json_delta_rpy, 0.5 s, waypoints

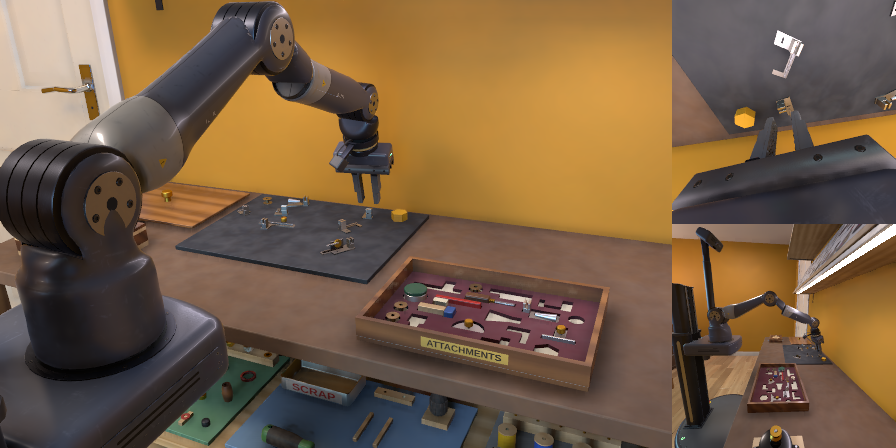R 774 -14 57, 29 5 -96, -15 99 0, 23. Base. Camera -373 -537 515, 82 43 -38, 44 -89 -6

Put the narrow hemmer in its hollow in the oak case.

{"arm": {"position": {"x": -0.3, "y": -0.1, "z": -23.1}}}
